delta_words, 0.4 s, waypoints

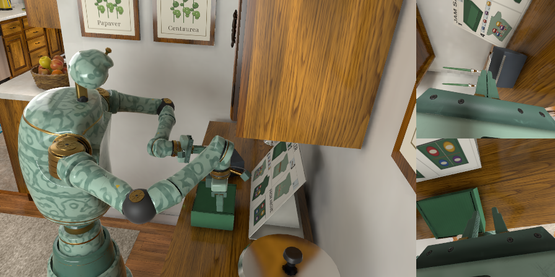R 68 723 909, 6 100 3, -9 3 -100, 29. L 21 734 1287, 95 17 28, -17 99 -3, 0. Base. Camera 859, 2 47 88, 100 -4 0

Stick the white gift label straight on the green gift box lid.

R right 1 near 1 L left 9 up 3 near 163 cw 15 open 1
